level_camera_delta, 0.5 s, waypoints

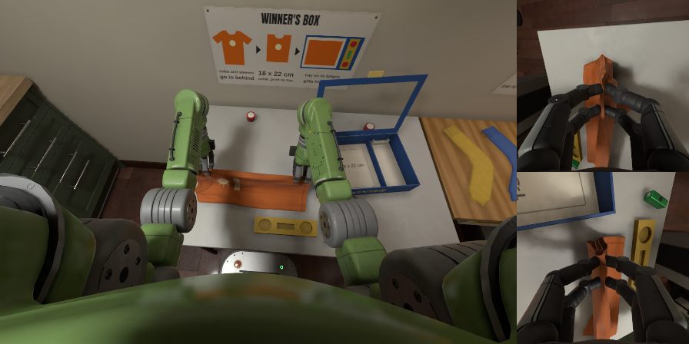R 151 693 314, -2 93 -37, -7 -37 -93, 0, tips 18 -9 143, 18 7 143, -18 8 144, -18 -8 143. L -194 690 343, -2 93 -37, 7 37 93, 0, tips 18 9 144, 18 -7 142, -18 -8 143, -18 7 143. Base. Camera 789, 0 90 44, 100 0 0

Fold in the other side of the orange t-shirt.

R500508501497500500500t500526484i500464474m500463473r500537474 L501508500497500501500t500475485i500534476m500537474r500463474 B500500500
